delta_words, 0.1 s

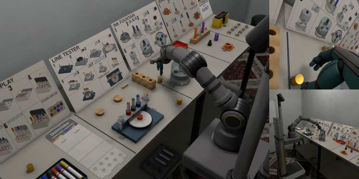R 136 1003 1430, 0 100 -1, -9 1 100, 38, tips 12 14 105, 20 64 106, 5 64 105. Base. Camera 1920, 0 62 78, 100 1 0

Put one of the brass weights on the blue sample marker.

R down 11 away 2 tipaway 1 cw 1 open 1t500500500m500500500 B500500500
